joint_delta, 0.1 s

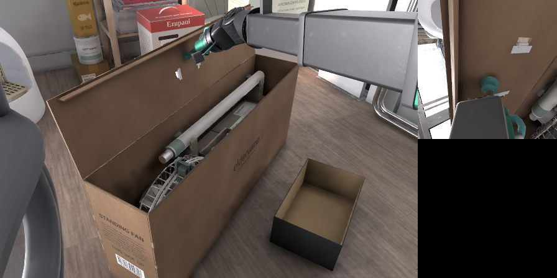R joints -38 78 184 184 51 -41 -2, 735 669 495, 19 81 -56, 29 -59 -75, 40. Torso joints 285. Camera -74 332 839, 77 26 -59, 32 -95 0

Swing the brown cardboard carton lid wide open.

R478499522522450504645500
